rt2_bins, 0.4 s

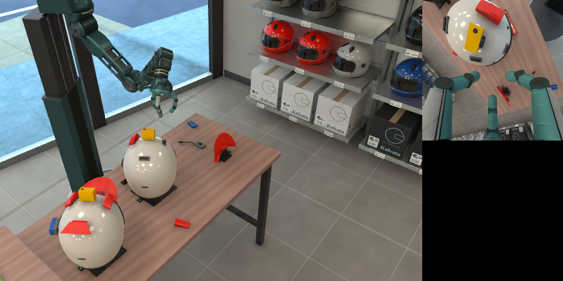R 512 -257 379, 4 -18 -98, 6 98 -18, 55, tips 0 -35 153, 31 18 152, -31 18 152. Base. Camera 998 -1718 1424, -14 77 -62, 99 17 -1

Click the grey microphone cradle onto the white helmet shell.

0 157 173 108 136 134 184 159 128 128 128 128 128 128 128 128 128 128 128 128
